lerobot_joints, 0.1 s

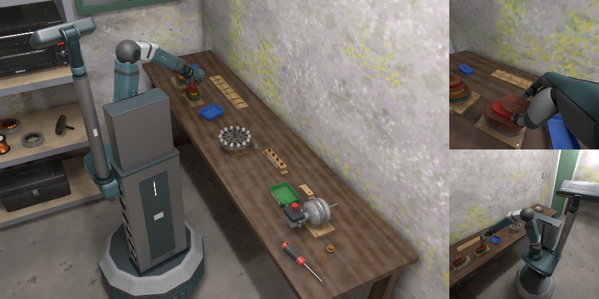R joints 69 6 122 5 41, 286 -484 929, 47 -10 -88, -18 -98 2, 23, tips 15 20 124, 15 71 125, 6 45 63. Torso joints 478. Base. Camera -1398 504 2035, 64 -45 -63, -57 -82 0
{"j1.pos": 68.6, "j2.pos": 6.2, "j3.pos": 122.2, "j4.pos": 5.5, "j5.pos": 41.3, "grip.pos": 24, "thumb_x.pos": 15.3, "thumb_y.pos": 19.9, "thumb_z.pos": 124.0, "index_x.pos": 14.9, "index_y.pos": 71.5, "index_z.pos": 125.1, "middle_x.pos": 6.1, "middle_y.pos": 44.7, "middle_z.pos": 63.1, "t1.pos": 477.8, "forward.pos": 0.0, "left.pos": 0.0, "turn_left.pos": 0.0}

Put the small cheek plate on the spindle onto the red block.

{"j1.pos": 67.8, "j2.pos": 7.2, "j3.pos": 121.4, "j4.pos": 5.3, "j5.pos": 42.2, "grip.pos": 8, "thumb_x.pos": 15.6, "thumb_y.pos": 33.1, "thumb_z.pos": 121.3, "index_x.pos": 16.7, "index_y.pos": 57.3, "index_z.pos": 122.0, "middle_x.pos": 6.2, "middle_y.pos": 44.8, "middle_z.pos": 63.1, "t1.pos": 477.8, "forward.pos": 0.0, "left.pos": 0.0, "turn_left.pos": 0.0}
